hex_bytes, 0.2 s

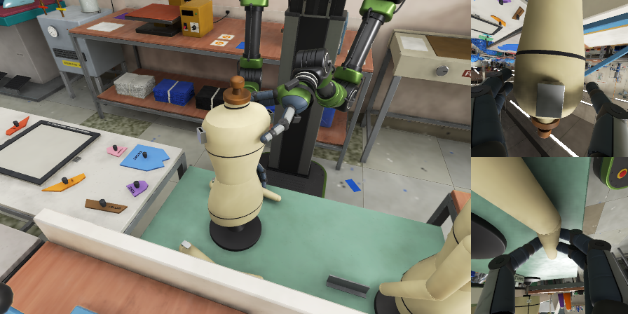R 84 713 661, 41 89 -22, 48 -1 88, 18, tips 0 -17 144, 12 19 146, -12 16 145. L 39 354 535, -85 32 -42, 44 -1 -90, 115, tips 0 68 146, 12 -65 147, -12 -65 147. Base. Camera 742, 0 65 76, 100 -1 0

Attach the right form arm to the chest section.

6E083D79F77D82491CFB380080080080080080080080080083B84561E71E89E84D3678007BE7F88008517F880084C7F8800800800
